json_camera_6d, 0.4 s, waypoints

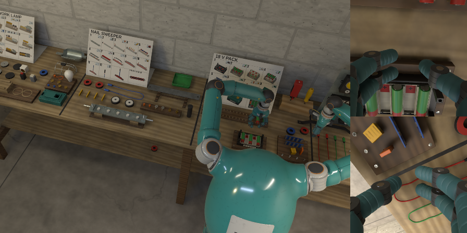R 747 88 1718, -6 65 76, 61 -58 54, 15, tips 0 -17 145, 12 16 147, -12 16 147. L 463 49 1853, -6 66 75, 97 22 -10, 24, tips 0 21 146, 12 -20 147, -12 -20 147. Base. Camera 1485, 6 -65 -76
{"right": {"position": [0.747, 0.088, 1.718], "rotation": [-0.791, -0.494, 0.361, 0.609, -0.581, 0.540], "gripper": 0.015, "thumb": [0.000, -0.017, 0.145], "index": [0.012, 0.016, 0.147], "middle": [-0.012, 0.016, 0.147]}, "left": {"position": [0.463, 0.049, 1.853], "rotation": [0.230, -0.724, 0.651, 0.971, 0.215, -0.104], "gripper": 0.024, "thumb": [0.000, 0.021, 0.146], "index": [0.012, -0.020, 0.147], "middle": [-0.012, -0.020, 0.147]}, "base": [0.000, 0.000, 0.000]}

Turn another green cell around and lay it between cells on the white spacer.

{"right": {"position": [0.747, 0.088, 1.718], "rotation": [-0.791, -0.494, 0.360, 0.609, -0.581, 0.540], "gripper": 0.015, "thumb": [0.000, -0.017, 0.145], "index": [0.012, 0.015, 0.147], "middle": [-0.012, 0.015, 0.147]}, "left": {"position": [0.505, -0.014, 1.922], "rotation": [0.230, -0.727, 0.647, 0.971, 0.212, -0.107], "gripper": 0.024, "thumb": [0.000, 0.020, 0.146], "index": [0.012, -0.021, 0.147], "middle": [-0.012, -0.020, 0.147]}, "base": [0.000, 0.000, 0.000]}
